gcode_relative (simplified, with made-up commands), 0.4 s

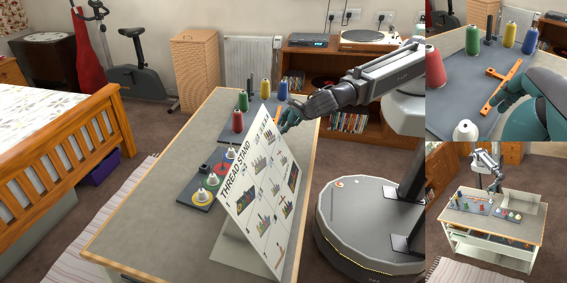R 514 281 95, 49 10 -87, 20 -98 0, 44, tips 15 18 121, 24 77 123, 7 77 123, -8 31 78, -18 32 70. Base. Camera 415 1202 703, 32 -74 -59, -94 -34 -8

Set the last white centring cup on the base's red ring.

G91 G1 X10.3 Y1.5 Z-14.2 A0.0 B0.0 C0.0 S43.8
